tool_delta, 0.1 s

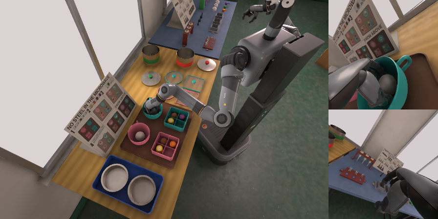R 663 790 1399, -19 97 16, -78 -25 58, 26, tips 17 17 123, 26 76 125, 6 43 74, -13 41 66. L -88 985 644, 2 99 -12, 99 0 16, 37, tips 16 -10 123, 27 -82 125, 6 -44 70, -13 -42 61. Base. Camera 1026, -1 83 56, 100 1 0

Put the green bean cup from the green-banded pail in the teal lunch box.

R500500500500500500501t500500500i500500500m500500500r500500500 L500500496500500500499t500500500i500500500m500500504r500501505 B500500500
